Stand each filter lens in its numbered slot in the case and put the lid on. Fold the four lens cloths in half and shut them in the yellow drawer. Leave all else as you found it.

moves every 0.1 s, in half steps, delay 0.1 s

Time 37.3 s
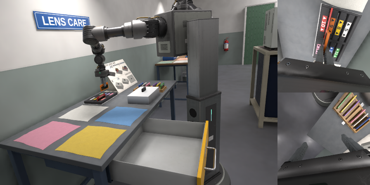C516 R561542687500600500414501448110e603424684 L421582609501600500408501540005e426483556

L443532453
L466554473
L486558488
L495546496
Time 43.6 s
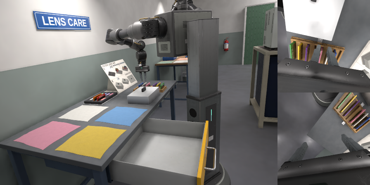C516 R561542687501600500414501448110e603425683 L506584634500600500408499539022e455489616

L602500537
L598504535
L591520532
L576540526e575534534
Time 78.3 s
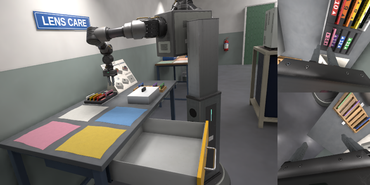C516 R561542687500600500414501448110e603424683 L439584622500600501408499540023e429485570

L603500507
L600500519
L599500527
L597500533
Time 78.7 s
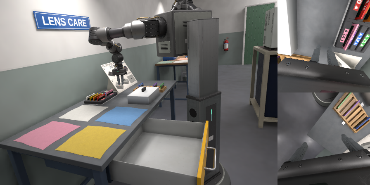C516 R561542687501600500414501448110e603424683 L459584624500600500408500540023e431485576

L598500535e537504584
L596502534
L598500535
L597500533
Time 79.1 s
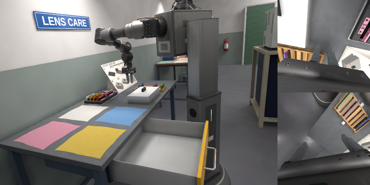C516 R561542687501600500414501448110e603424684 L478584631500600500408500540023e437486592

L596498534
L596500534
L594500534e564506576
L596500534e573502577
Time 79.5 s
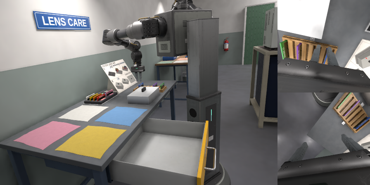C516 R561542687501600500414501448110e603424684 L497584637500600500408500540023e448489608

L596498534
L599498533
L595502532
L588520529
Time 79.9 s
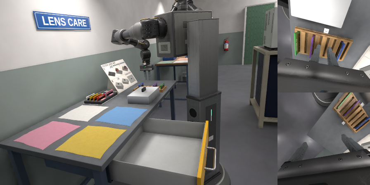C516 R561542687500600500414501448110e603425683 L516584644500600500408500540023e463490622

L574538525
L545554516500500500500
L519562507
L502558501500500500500
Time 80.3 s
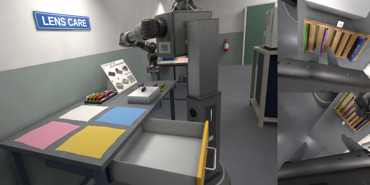C516 R562542687500600500414500448110e603425683 L528592648500600500408500540023e476497630

L499548497e510530497
L500532500
L502522501
L502514501
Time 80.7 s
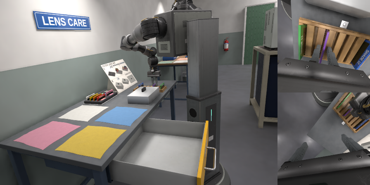C516 R561542687501600500414501448110e603424683 L528601648500600500408500540023e478503629

hold
L498500499
hold
hold
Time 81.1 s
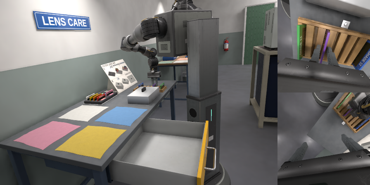C516 R561542687500600500414501448110e603424683 L528602648500600500408500540023e478505629

L500500500500500500478
hold
hold
hold
hold
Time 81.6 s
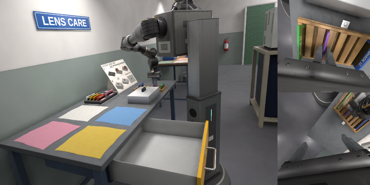C516 R561542687500600500414500448110e603424683 L528602648500600500408500540006e478504629

hold
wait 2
L500494500
L500486500
L500480500
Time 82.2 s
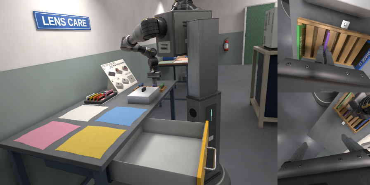C516 R561542687500600500414501448110e603424683 L528602648500600500408500540005e478504629

L501476498
L501470498
L500464500
L500458500
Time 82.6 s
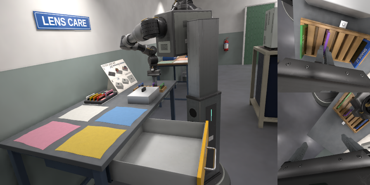C516 R561542687500600500414501448110e603424683 L528597648500600500408500540005e477501629

L500452500
L500442500e496448505
L493438497e494428504
L466444488e473428491
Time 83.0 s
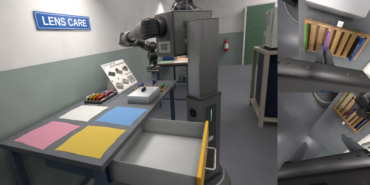C516 R561542687500600500414501448110e603424684 L528588648500600500408500540005e476494630

L434458476e442446468
L410478466
L400492464
L398502463
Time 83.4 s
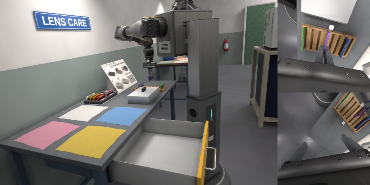C516 R562542687500600500414500448110e603424683 L518579645500600500408500540005e467483625

L400500464
L402500465e430486429
L404500466e437490427
L402498465
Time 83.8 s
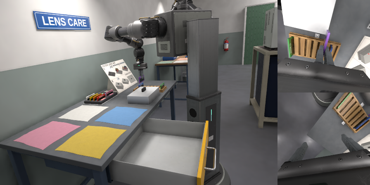C516 R561542687500600500414500448110e603424683 L498579638500600500408500540005e451482611

L400498464
L400500464
L400500464
L402500465
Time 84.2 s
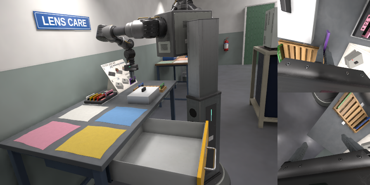C516 R561542687500600500414500448110e603424683 L478579631500600500408500540005e439481595

L402500465
L399500466
L401498469
L398498485
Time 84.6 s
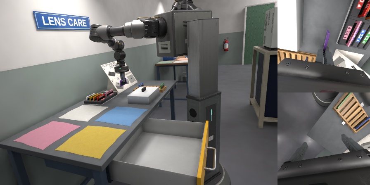C516 R561542687500600500414500448110e603424683 L459579624500600500408500540005e431481578

L400500501
L398500517
L400502524e501496507
L403512526e506502522
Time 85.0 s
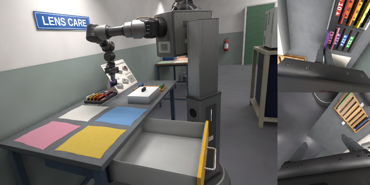C516 R561542687500600500414501448110e603424683 L439579623501600500408501540005e429481571

L413526523
L443546514
L475558507
L497556501501500503500
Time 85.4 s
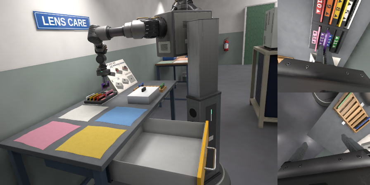C516 R561542687500600500414501448110e603424683 L422584627501600499408501540005e430483576

L502542501
L502522501
hold
hold
